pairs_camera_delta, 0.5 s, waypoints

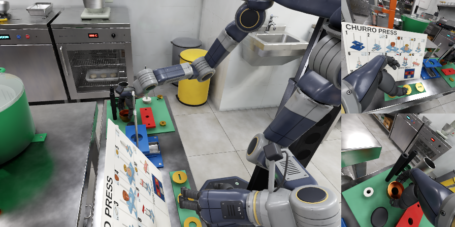R -205 -4 1004, -16 85 50, -63 -48 61, 53, tips 15 13 124, 24 81 126, 6 80 126, -10 40 64, -21 40 58. L 73 182 522, -23 11 97, 96 -13 24, 67, tips 15 -6 125, 24 -87 125, 6 -87 125, -10 -40 66, -21 -39 59. Base. Camera 643, 4 -81 -59

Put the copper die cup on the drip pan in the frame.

R: position x=+1 y=-22 z=-15 rotation rx=+0.0 ry=-0.1 rz=+0.0 grip=-16 thumb thumb_x=+1 thumb_y=+23 thumb_z=-4 index index_x=-1 index_y=-13 index_z=-2 middle middle_x=+0 middle_y=-12 middle_z=-3 ring ring_x=+0 ring_y=+0 ring_z=-5 little little_x=+1 little_y=+1 little_z=-4 | L: position x=+0 y=+0 z=+0 rotation rx=+0.0 ry=-0.1 rz=+0.1 grip=+1 thumb thumb_x=+0 thumb_y=+0 thumb_z=+0 index index_x=+0 index_y=+0 index_z=+0 middle middle_x=+0 middle_y=+0 middle_z=+0 ring ring_x=+0 ring_y=+0 ring_z=+0 little little_x=+0 little_y=+0 little_z=+0 | base forward=+0 left=+0 turn_left=+0.0
